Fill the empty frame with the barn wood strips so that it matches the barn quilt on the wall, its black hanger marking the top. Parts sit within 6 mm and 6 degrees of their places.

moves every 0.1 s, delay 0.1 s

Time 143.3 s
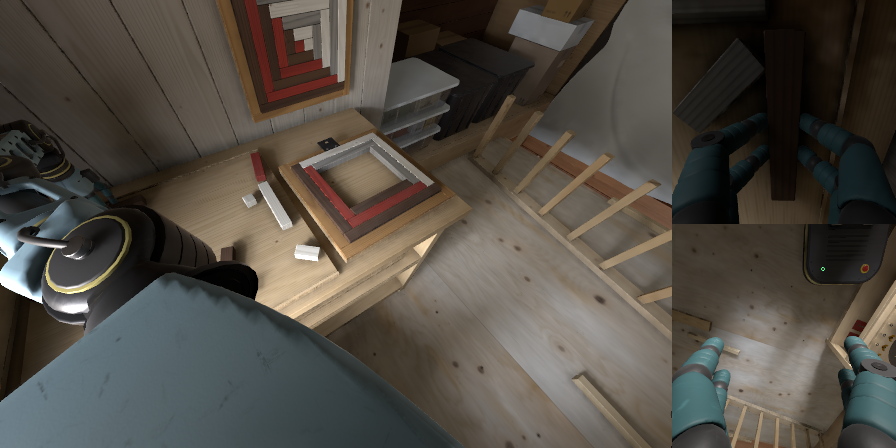C555 R609585228500600500421500562112t519434631i519566631m481566631r481434631e602552155 L342628352500600500449500586024t518520630i519480631m481480631r481520630e394556299 E538555

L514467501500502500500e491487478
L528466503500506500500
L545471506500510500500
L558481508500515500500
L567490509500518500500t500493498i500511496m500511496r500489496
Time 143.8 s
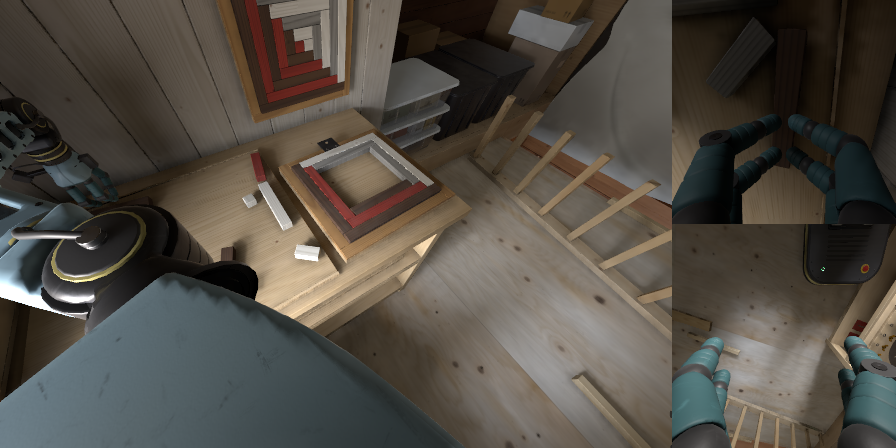C555 R609585228500600500421500562112t519434631i519566631m481566631r481434631e602552155 L354616354499600500457499590000t518509627i519495626m481494626r481507626e390550287 E538555

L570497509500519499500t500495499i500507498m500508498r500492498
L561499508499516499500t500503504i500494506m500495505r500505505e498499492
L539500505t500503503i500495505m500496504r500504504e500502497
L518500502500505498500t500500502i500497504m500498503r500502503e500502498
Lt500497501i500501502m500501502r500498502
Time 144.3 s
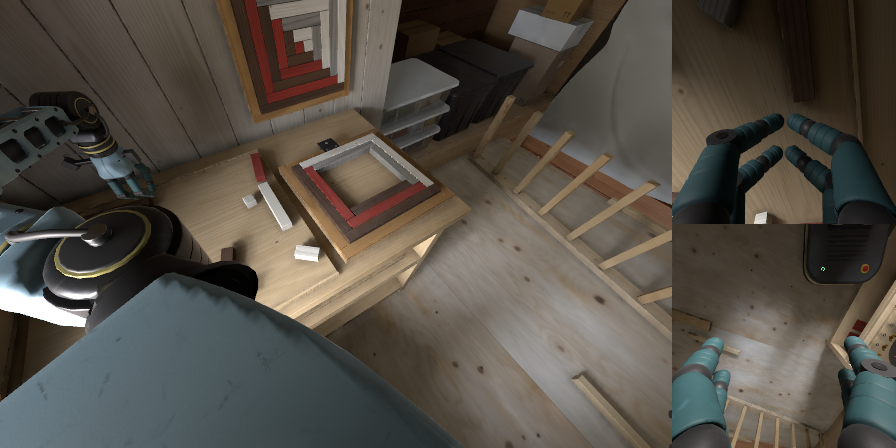C555 R608585228500600500421500562112t519434631i519566631m481566631r481434631e602552155 L374615357499600500475500597003t518510630i519492630m481491630r481510630e389548283 E538555

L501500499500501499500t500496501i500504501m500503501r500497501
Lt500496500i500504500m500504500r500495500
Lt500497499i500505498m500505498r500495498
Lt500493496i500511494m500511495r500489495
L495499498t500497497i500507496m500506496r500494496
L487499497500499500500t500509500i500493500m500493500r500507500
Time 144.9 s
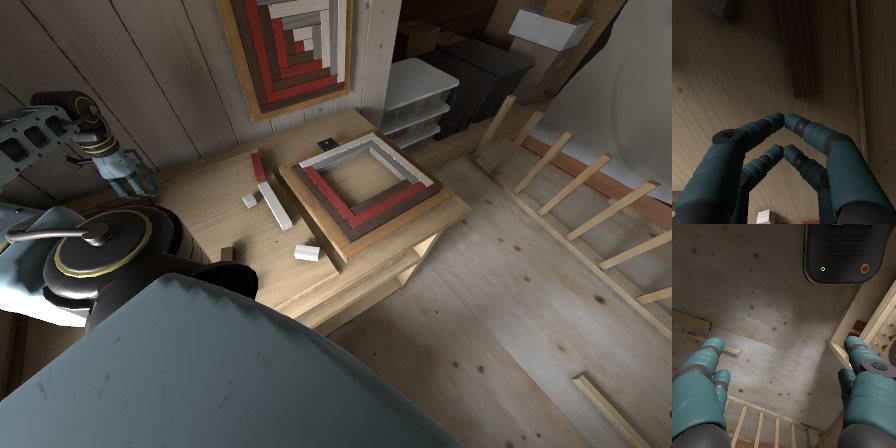C555 R609585228500600500421500562112t519434631i519566631m481566631r481434631e602552155 L375615357500600500476500597000t518506631i519495631m481494631r481506631e389548283 E538555

L477499495500497500500t500519501i500480501m500481501r500519501
L467500494500494500500t500520501i500478501m500479501r500521501
L458501492501491500500
L451502491501489500500
L451503491501489501500
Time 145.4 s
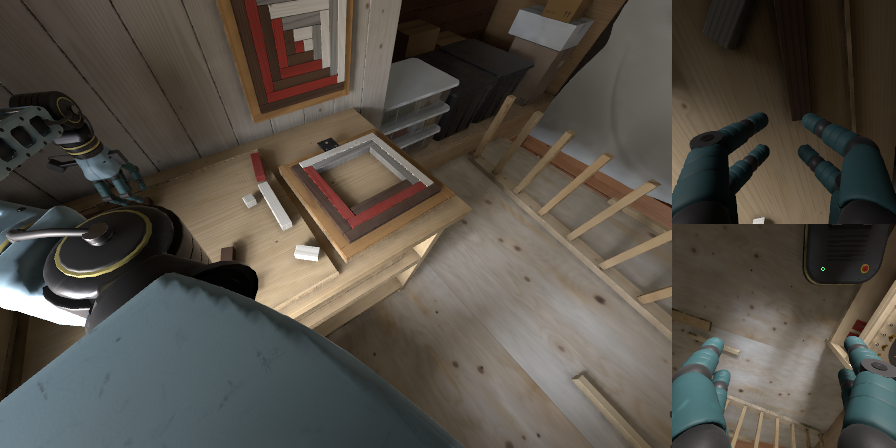C555 R609585228500600500421500562112t519434631i519566631m481566631r481434631e602552155 L363616355500600500470500595037t518527631i519474632m481474631r481526632e389549285 E538555

L455504492500490501500
L464504494500492501500
L473503495500494501500
L483501497
L492500498
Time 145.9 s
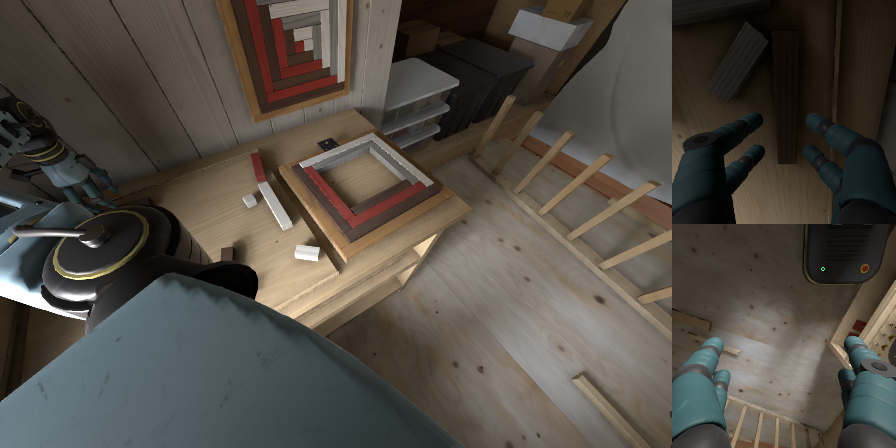C555 R609585228500600500421500562112t519434631i519566631m481566631r481434631e602552155 L348617353501600500458500591040t518528631i519472631m481472631r481528631e390550290 E538555

hold
hold
L500508499
L501517499500499500500
L501523500e502512504
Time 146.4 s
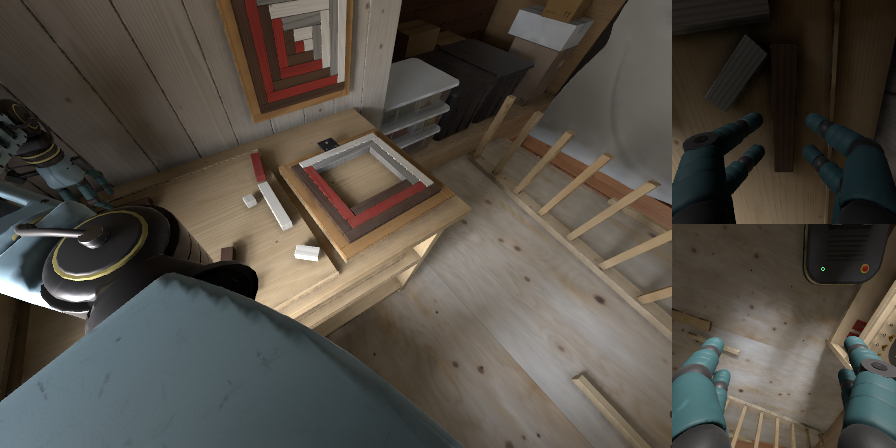C555 R609585228500600500421500562112t519434631i519566631m481566631r481434631e602552155 L346620352500600500457500590040t518528631i519472631m481472631r481528631e391551292 E538555

L501523500
L501521500
L501517499t500495500i500506500m500505500r500494500
L501512499
Lt500495500i500506500m500505500r500494500
